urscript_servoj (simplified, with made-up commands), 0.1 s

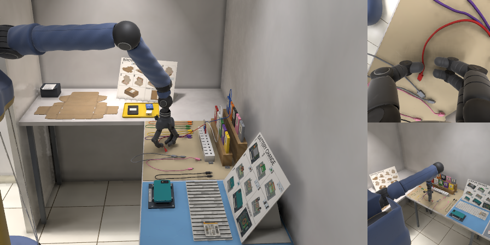R joints 56 108 -103 93 -44 8 129, 215 -941 15, 0 0 -100, 61 -79 0, 21, tips 0 -22 159, 15 21 160, -15 21 160. Torso joints 851. Base. Camera -1654 -1013 1012, 91 -1 -42, 0 -100 3
servoj([0.9699, 1.8920, -1.7935, 1.6291, -0.7609, 0.1339, 2.2548])
rq_move(221)
set_thumb([0.000, -0.022, 0.159])
set_index([0.015, 0.021, 0.160])
set_middle([-0.015, 0.021, 0.160])
set_torso([0.851])
set_base([0.000, 0.000, 0.0000])

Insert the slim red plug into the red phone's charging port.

servoj([1.0028, 1.9161, -1.7950, 1.6326, -0.7951, 0.1368, 2.3919])
set_index([0.015, 0.020, 0.160])
set_middle([-0.015, 0.020, 0.160])
set_torso([0.848])
set_base([0.000, 0.000, 0.0002])
